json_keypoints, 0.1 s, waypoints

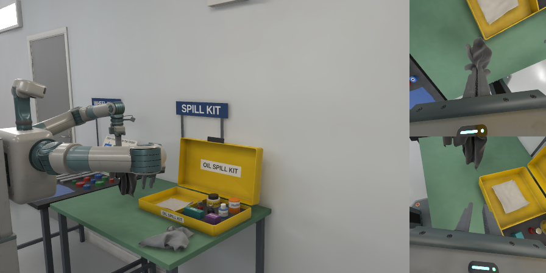R 500 -262 195, 26 56 -78, 90 -43 0, 27. L 532 13 304, 0 0 -100, -32 -95 0, 3. Base. Camera -503 -1559 697, 73 66 -16, 67 -74 -1
{"right": {"points": [469.0, -330.1, 288.5, 479.0, -252.3, 194.6, 521.9, -272.5, 194.4]}, "left": {"points": [531.6, 12.6, 423.9, 528.2, 2.3, 303.9, 535.4, 23.7, 303.9]}, "base": [0.0, 0.0, 0.000]}

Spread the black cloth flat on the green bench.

{"right": {"points": [471.8, -317.0, 282.7, 481.5, -231.7, 195.1, 527.5, -252.3, 194.6]}, "left": {"points": [538.1, 20.9, 424.9, 535.8, 10.1, 304.9, 540.6, 32.9, 305.0]}, "base": [0.3, -0.2, -0.001]}
